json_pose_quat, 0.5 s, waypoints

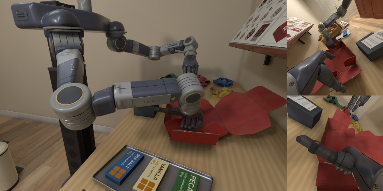R 520 -167 37, -7 -2 -100, 20 98 -3, 2, tips 123 15 39, 19 31 85, 6 33 84, -9 29 81, -16 33 73. L 505 137 160, 1 -17 -98, -5 98 -17, 96, tips 15 12 123, 24 -105 125, 7 -107 126, -10 -40 66, -21 -39 60. Base. Camera 525 -714 378, -27 90 -34, 96 28 -1
{"right": {"position": [0.520, -0.167, 0.037], "rotation": [0.033, -0.101, -0.994, 0.013], "gripper": 0.002, "thumb": [0.123, 0.015, 0.039], "index": [0.019, 0.031, 0.085], "middle": [0.006, 0.033, 0.084], "ring": [-0.009, 0.029, 0.081], "little": [-0.016, 0.033, 0.073]}, "left": {"position": [0.505, 0.137, 0.160], "rotation": [0.002, -0.026, 0.996, -0.087], "gripper": 0.096, "thumb": [0.015, 0.012, 0.123], "index": [0.024, -0.105, 0.125], "middle": [0.007, -0.107, 0.126], "ring": [-0.010, -0.040, 0.066], "little": [-0.021, -0.039, 0.060]}, "base": [0.000, 0.000, 0.000]}

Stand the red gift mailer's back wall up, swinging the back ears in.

{"right": {"thumb": [0.124, 0.015, 0.040], "index": [0.020, 0.031, 0.085], "middle": [0.006, 0.033, 0.085], "ring": [-0.009, 0.030, 0.080], "little": [-0.015, 0.034, 0.074]}, "left": {"position": [0.502, 0.171, 0.153], "rotation": [0.002, -0.030, 0.996, -0.087], "gripper": 0.068, "thumb": [0.015, -0.009, 0.125], "index": [0.024, -0.089, 0.125], "middle": [0.007, -0.088, 0.126], "little": [-0.021, -0.039, 0.059]}}
